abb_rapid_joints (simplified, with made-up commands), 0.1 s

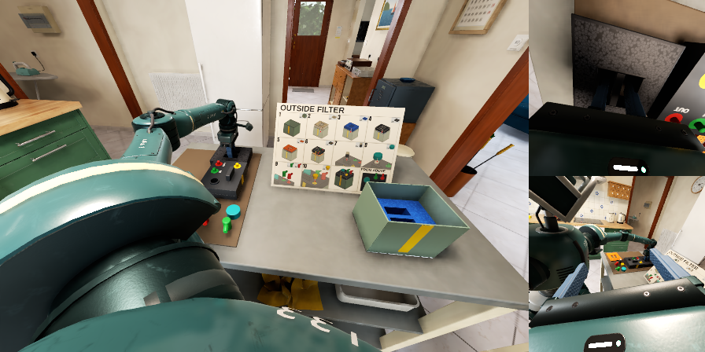R joints 58 29 -5 107 135 -88 136, 332 -126 423, -36 93 -7, 86 36 36, 110. L joints 78 73 -83 50 -90 84 -72, 426 654 31, 0 0 -100, -76 -65 0, 27. Torso joints 356. Base. Head 48 39. Camera 87 64 455, 52 58 -63, 74 -67 0
T_ROB_R: MoveAbsJ [58.3,28.9,-5.5,106.9,135.0,-88.5,136.5], v10, fine, tool0;
T_ROB_R: g_MoveTo 110.0;
T_ROB_L: MoveAbsJ [77.6,72.7,-82.7,50.0,-90.0,84.0,-72.5], v10, fine, tool0;
T_ROB_L: g_MoveTo 27.4;
Set_torso [356.3];
Set_base [0.0,0.0,0.0];
Set_head [47.9,39.0];

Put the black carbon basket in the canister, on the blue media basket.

T_ROB_L: MoveAbsJ [77.3,72.5,-82.7,49.8,-89.8,83.7,-72.5], v30, fine, tool0;
